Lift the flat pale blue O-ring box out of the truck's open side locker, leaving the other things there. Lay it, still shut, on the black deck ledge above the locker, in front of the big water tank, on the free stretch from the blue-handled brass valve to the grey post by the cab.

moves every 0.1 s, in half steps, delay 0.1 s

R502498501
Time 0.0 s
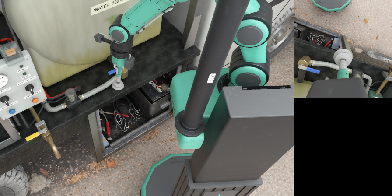C555 R482716410494600498455495411040e540589398

R501492503501508503500
R503480505500522506500
R503462505500540513500
R501444509500558519500
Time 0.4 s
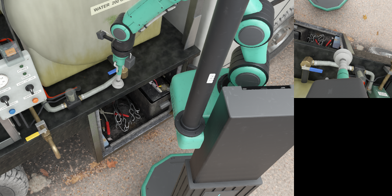C555 R482713411490600499445494417040e542588397

R502430511497572522500
R502422513493582527500
R501420515488584530500
R501420515483582530500
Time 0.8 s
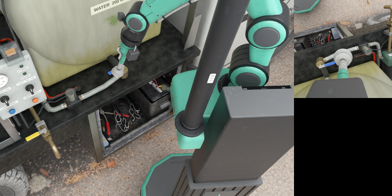C555 R482697413473596506411477459040e557581393

R499422515480580533500
R499420515477582537500
R502420513471580537500
R502420513468576538500
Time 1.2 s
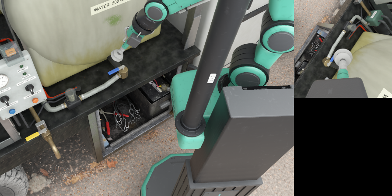C555 R481680416454588514415452521040e575577388

R499424515466570537500
R499430515467562535500
R500444513471550530500
R501460509478534522500
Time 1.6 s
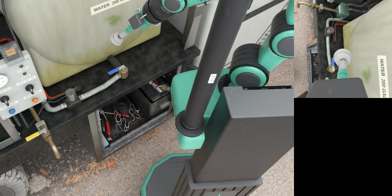C555 R481663419440577521453445569040e590576384

R503478505487520513500
R501492503494508504500
hold
hold
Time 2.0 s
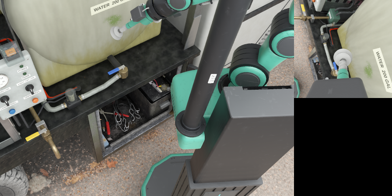C555 R481660420437574522467448579040e594576383

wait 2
R504498501
R505498504
R505498504
hold
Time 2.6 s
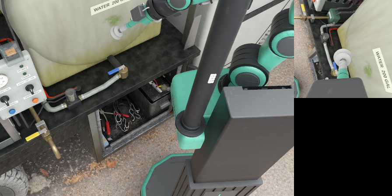C555 R481659420437574522467448579040e594576382

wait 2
R504502501
R504506501e500504500
R502512501e500512500
R501518503e500520500
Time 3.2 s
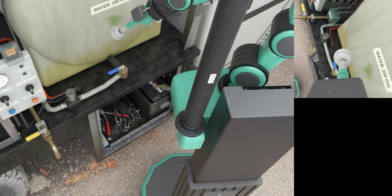C555 R481660420437574522467448579040e594577382

R501524503e500526500
R503530503e500532500
R504536501e500536500
R504542501e497538501
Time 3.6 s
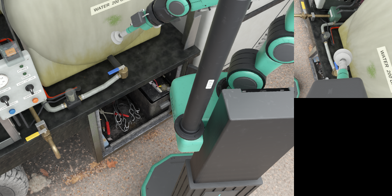C555 R481666420437574522467448579040e594582382

R502548501e493538502
R501546503e495536503
R502538501e497536501
R504536501e500536500
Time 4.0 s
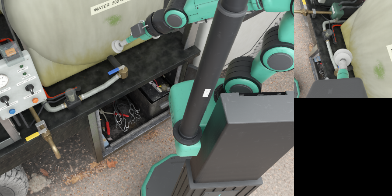C555 R481676420437574522467448579040e593591383

R504532501e502536501
R504534501e500536500
R501534503e500536500
R501538503e497538501
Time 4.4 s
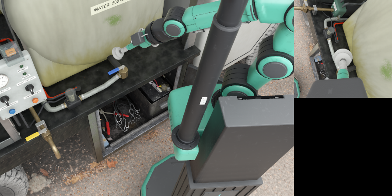C555 R481684420437574522467448579040e593599383

R501538503e500538500
R502534501e500538500
R504534501e500538500
R504536501e500536500
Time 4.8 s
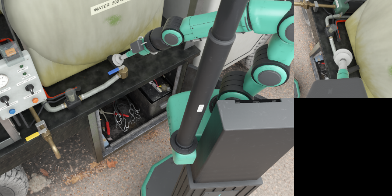C555 R481692420437574522467448579040e593607383

R502538501e498536499
R502536501e497536501
R501536503e498536499
R503538503e498538499
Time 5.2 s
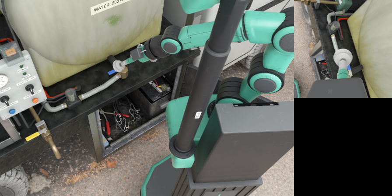C555 R481700420437574522467448579040e593615383

R502538501e500538500
R502538501e500538500
R502538501e500538500
R503538503e500538500
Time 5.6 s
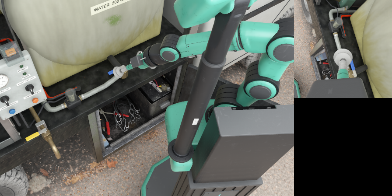C555 R481710420437574522467448579040e593626383

R501534503e500538500
R502536501e500538500
R502538501e500538500
R502538501e500538500
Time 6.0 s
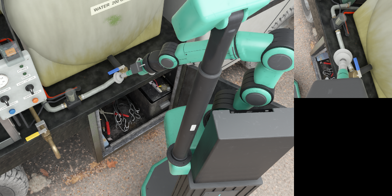C555 R481718420437574522467448579040e593632383

R502538501e500538500
R504536501e500538500
R503534503e500536500
R501534503e500536500
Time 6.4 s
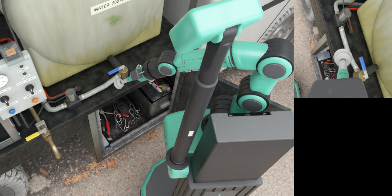C555 R481726420437574522467448579040e593641383

R502538501e497536501
R502538501e498536499
R502534501e500536500
R502534501e500536500
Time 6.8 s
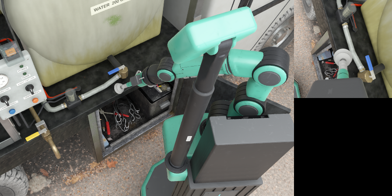C555 R481734420437574522467448579040e593649383

R502536501e500536500
R501536503e500536500
R501536503e500536500
R502536501e500536500
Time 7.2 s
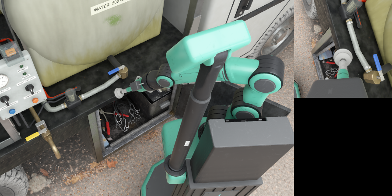C555 R481742420437574522467448579040e593657383

R502536501e500536500
R502536501e500536500
R501536503e500536500
R501534503e500538500
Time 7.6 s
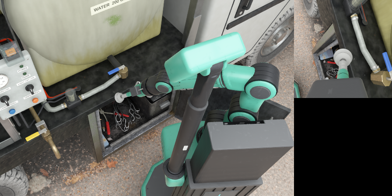C555 R481751420437574522467448579040e593665383

R502530501e503538499
R502524501e505538497
R502518501e504528499
R501512503e500516500
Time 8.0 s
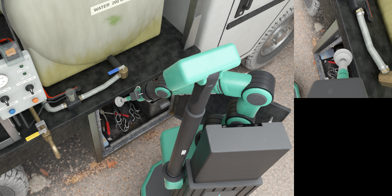C555 R481758420437574522467448579040e594674382

R501506503
hold
R502502501
hold
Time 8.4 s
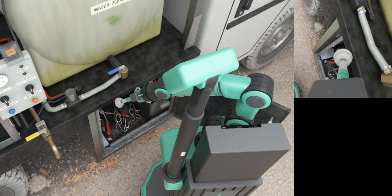C555 R481759420437574522467448579040e594676382

hold
hold
R502502501
R502506501e500508500
R502514501e500516500
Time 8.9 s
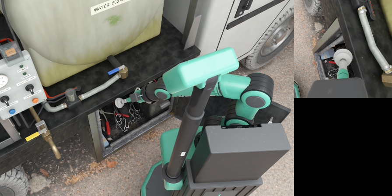C555 R481760420437574522467448579040e594676382

R501522503e500524500
R501528503e500530500
R502536501e500536500
R502542501e498538499
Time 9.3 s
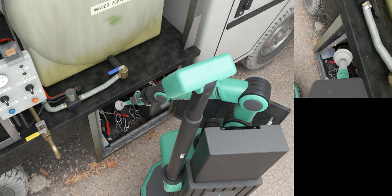C555 R481766420437574522467448579040e594681382

R502548501e496538501
R502546501e496536501
R502538501e498536499
R502536501e500536500
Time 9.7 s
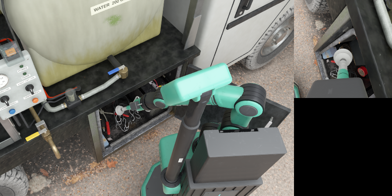C555 R481776420437574522467448579040e593689383

R501534503e500536500
R502536501e500536500
R502536501e500536500
R502536501e500536500
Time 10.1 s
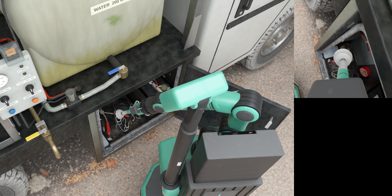C555 R481784420437574522467448579040e593697383

R501536503e500536500
R502536501e500536500
R502536501e500536500
R502536501e500536500
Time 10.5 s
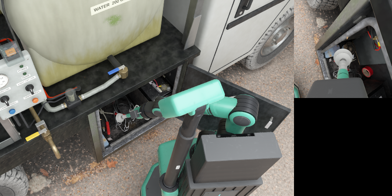C555 R481792420437574522467448579040e593706383

R501536503e500536500
R502532501e500536500
R502534501e500536500
R502536501e500536500
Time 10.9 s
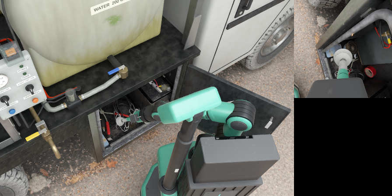C555 R481800420437574522467448579040e593714383

R502538501e498536499
R502534501e500536500
R502534501e500536500
R501534503e500536500
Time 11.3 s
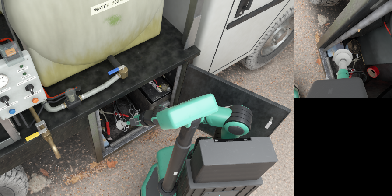C555 R481808420437574522467448579040e593722383

R501536503e498536499
R500536500e500536500
R500536500e500536500
R502538501e500536500
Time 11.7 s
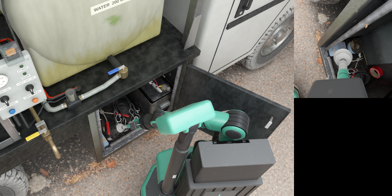C555 R481816420437574522467448579040e593730383

R502536501e500536500
R502532501e500536500
R502532501e500536500
R501536503e500536500
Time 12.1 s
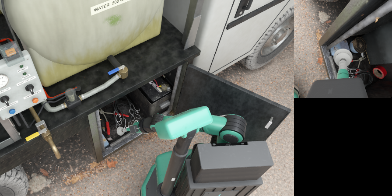C555 R481824420437574522467448579040e593738383

R501536503e500536500
R500536500e500536500
R500538500e500536500
R502538501e500536500
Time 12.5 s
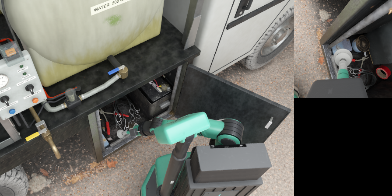C555 R481832420437574522467448579040e593746383

R502532501e503536499
R502532501e503538499
R500528500e503538499
R500522500e504534499
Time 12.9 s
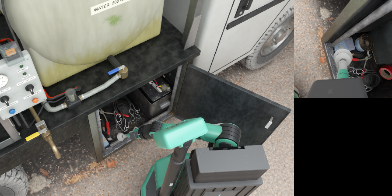C555 R481840420437574522467448579040e593754383

R502514501e503522499
R501508503e500510500
hold
hold
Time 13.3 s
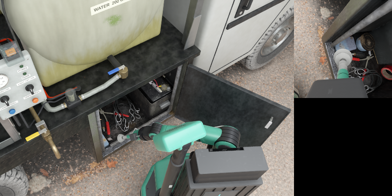C555 R481843420437574522467448579040e594760382

hold
R490510511496500499500
R479522525491500495500
R465536541487500489500
R454548554482502485500
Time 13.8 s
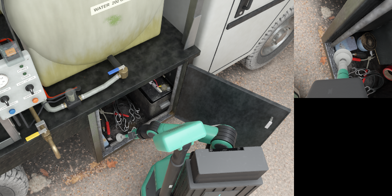C555 R479845422438576520466451580040e589759384

R448558561478502484500
R446560560478504484500
R445562562476506483500
R447564558476508483500
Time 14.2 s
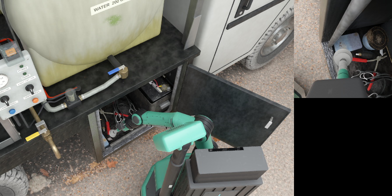C555 R467857435449586508462469587040e564761396

R449566550476510483500
R451568540479514482500
R454566523484518480500
R456560504487520481500
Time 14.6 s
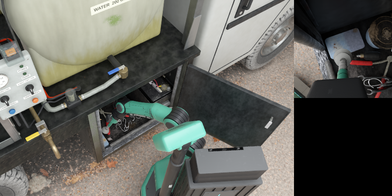C555 R456872446462592494466492594040e542773411

R463544498492516485500
R473530497495512490500
R485514499499506496500
hold
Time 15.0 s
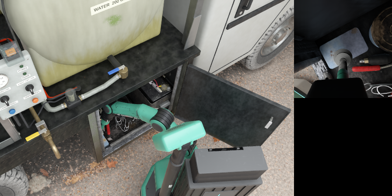C555 R448883446474596492478502597040e530785416

hold
hold
hold
hold
R499498497
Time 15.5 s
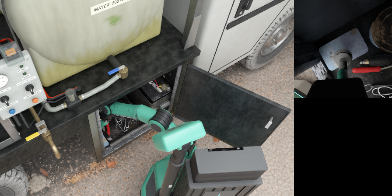C555 R447884446474596492478502598040e529785416

hold
hold
R500498500
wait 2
R497510501501500496460
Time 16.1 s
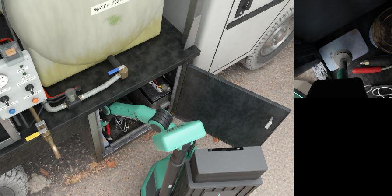C555 R447883446474596492478502598040e529786416

R493526502504500493500
R489542502506500489500
R487548506508500490500
R492544506507502492500
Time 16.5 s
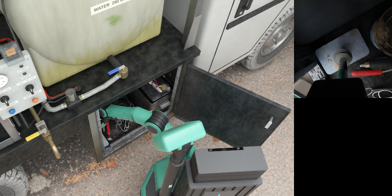C555 R445890447480598495478500598000e525790416

R495534503
R498526499
R500522500500500500500
R502514501
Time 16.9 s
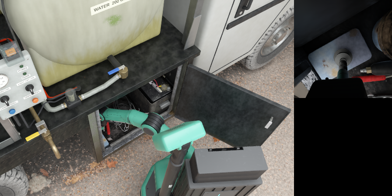C555 R443898447483598498479498598000e521796417

hold
hold
hold
R502502501502500507500
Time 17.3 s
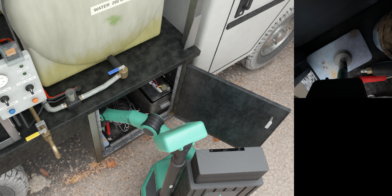C555 R444898447484599498479499598000e520798417

R501496503504500512500
R501492504504498518500
R500488506504498525500
R501486509504498533500
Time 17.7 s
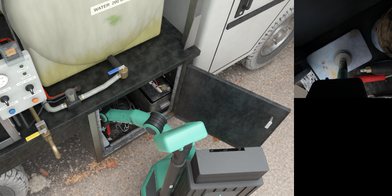C555 R444896448475597499479495598000e523794416

R501484511502500537500
R502486513502500537500
R504488514504498533500
R506484513504498531500
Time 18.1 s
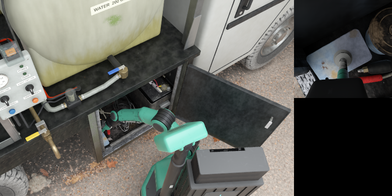C555 R445893449452588499481491598000e531786417

R508478509504500527500
R504472506502500518500
R501466503
R499474502
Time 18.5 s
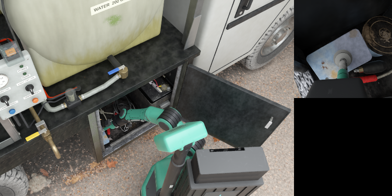C555 R446887450439579500482486597000e538782416

hold
hold
hold
hold
hold
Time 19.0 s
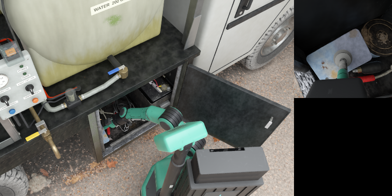C555 R446885450439579500482486597000e539781416

hold
R496502501
hold
R497502501
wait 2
R499488502
R501472503502502501500
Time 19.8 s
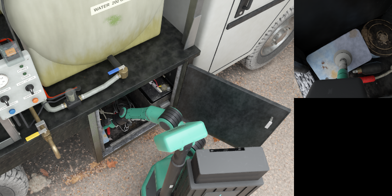C555 R446885450439579500482486597000e538781416

R506456508504504499500
R511444512508506496500
R524432517513510494500
R534426518517516493500
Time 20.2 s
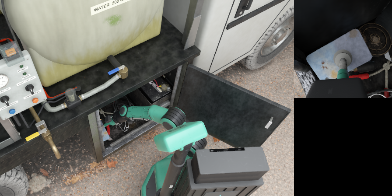C555 R447876452440580505485483597000e542776413

R540434512518520491500
R545446505516520491500
R549456493515520492500
R553464480513522494500
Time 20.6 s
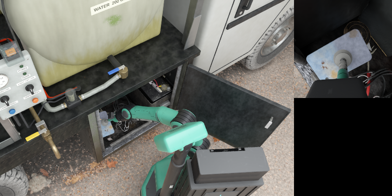C555 R456862454446581523496471595000e552766404

R556468470511524493500
R559476457508524494500
R562480443505526497500
R561486432501524498500
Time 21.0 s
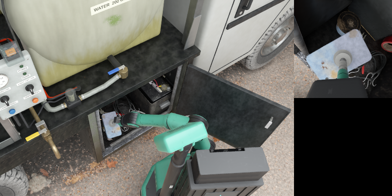C555 R470854445456581540512461591000e567760392

R558494429499522497500
R553498425498522499500
R550500422496520499500e542492487
R548502419496520501500
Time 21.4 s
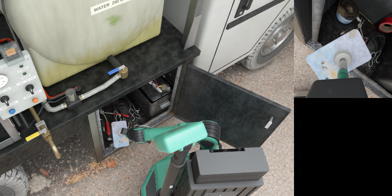C555 R483852429464580547528461588000e578759387

R546504420496520501500
R541504429496518499500
R532502443498514499500
R523504457498512499500
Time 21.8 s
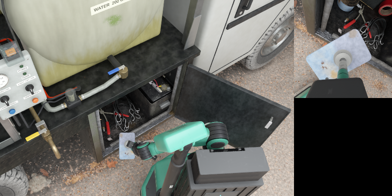C555 R492852415470581550538462584000e582759387

R514502471498508499500
R507500485500504500500
R501500496
hold
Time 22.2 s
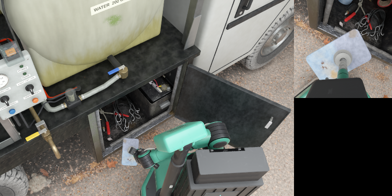C555 R496852408473581552544462582000e583759387

hold
R499498502
R499492502e500490500
R500482500e498480499
R498472499e498470499
